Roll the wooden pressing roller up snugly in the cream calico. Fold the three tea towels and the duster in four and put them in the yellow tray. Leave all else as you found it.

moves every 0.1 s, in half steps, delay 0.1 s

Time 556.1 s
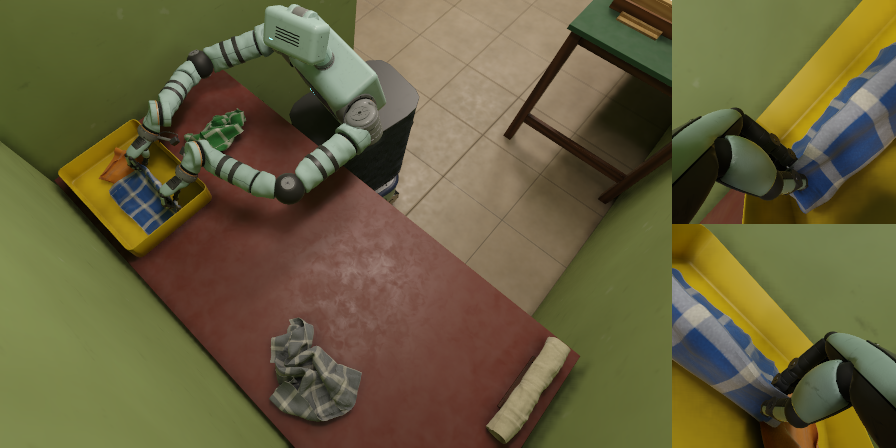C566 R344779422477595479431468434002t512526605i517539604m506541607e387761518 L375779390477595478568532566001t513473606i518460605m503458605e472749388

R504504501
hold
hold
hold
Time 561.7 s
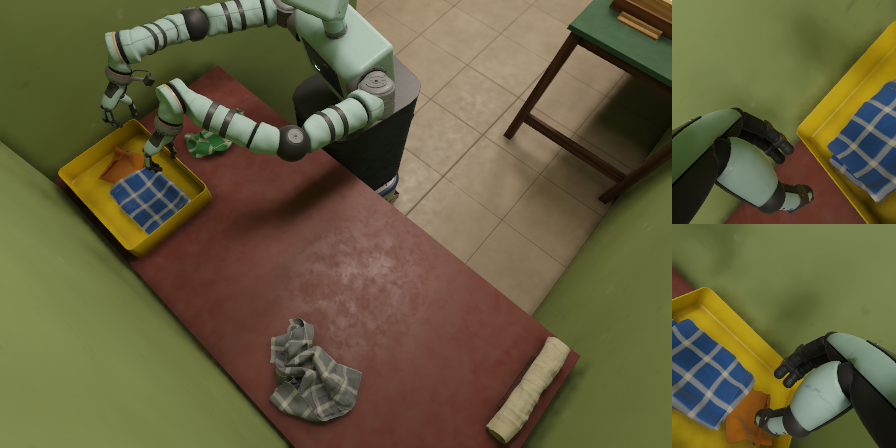C566 R356724429500600499428500430034t513516604i518563605m504563605e397712509 L390725395499600499573501569035t513484604i518437605m503437606e477706397

R502464500e526458485 L502464500e499466527
R502462500e526456485 L502462500e499464529
R502464502e526456485 L502464500e499464529
R502464502e529456481 L502464500e497466531
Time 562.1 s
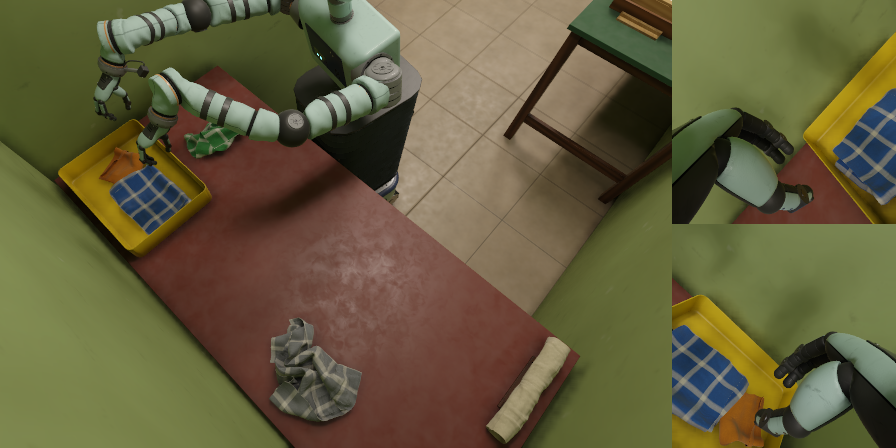C566 R356717429500600500428500430034t513516604i518563605m504563605e402703508 L389717395499600500573501569035t513484604i518437605m503437606e478698402

R502468502e531456480 L502468502500500500500e496468533
R502480500502502500500e527464481 L502480500e495476529
Re519482482 L502494500500500500500e493494519
R502500500500500500500 L502502500e492508512
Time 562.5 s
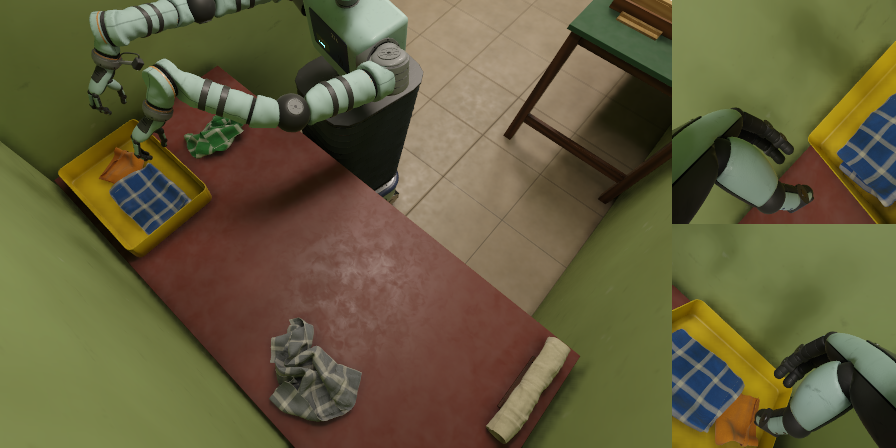C566 R356711429501600500428501431034t513516604i518563605m504563605e408693505 L389712395499600500573501569035t513484604i518437605m503437606e478691408

L502498500500500500500e495500505
R502496502 Le495500505
hold
hold
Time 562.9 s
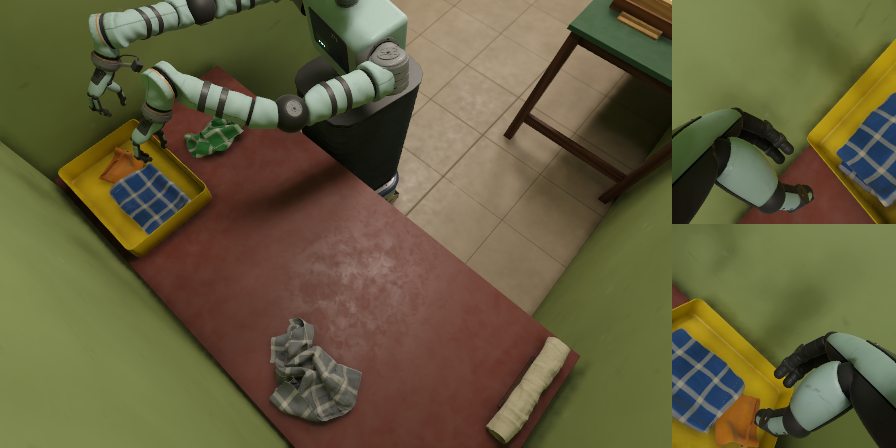C566 R355712428501600500428501431034t513516604i518563605m504563605e408693504 L389712394500600500573500569035t513484604i518437605m503437606e477692409

B497503494
B491509481
B483517464
R513490504 B476524450
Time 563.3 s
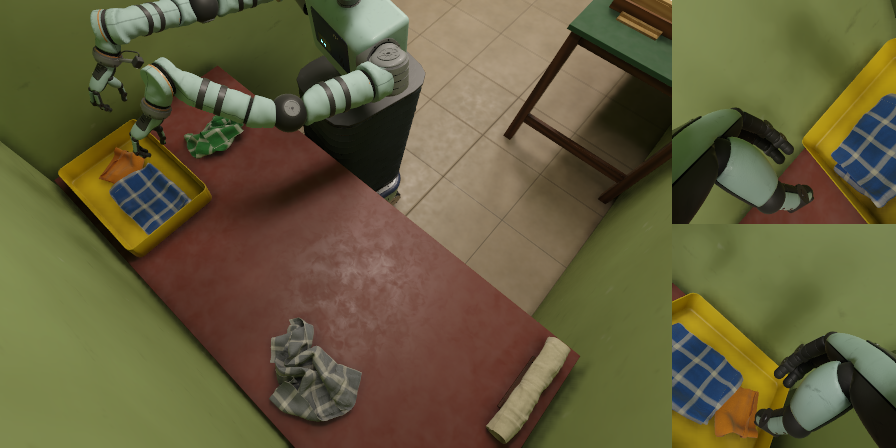C566 R355713435501600500425501434034t513516604i518563605m504563605e411694507 L387713399500600500575500566035t513484604i518437605m503437606e477692410

B472528440
B470530436
L504498499 B470531437
B473528443
